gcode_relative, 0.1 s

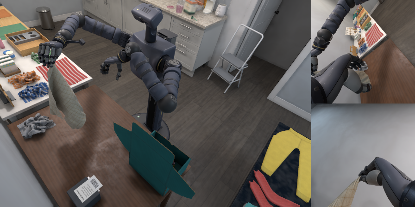R 655 -33 532, 61 55 -57, 42 39 82, 0, tips 15 43 126, 21 52 126, 5 47 126, -13 47 122, -28 49 110. L 388 47 402, 27 1 -96, -20 98 -5, 63, tips 15 -8 124, 21 -86 125, 4 -86 125, -12 -86 122, -27 -88 109. Base. Camera 868 768 1057, -55 -44 -71, -70 71 11

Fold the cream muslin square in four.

T2 G91 G1 X0.0 Y0.0 Z0.0 A0.0 B0.0 C0.0 S62.5
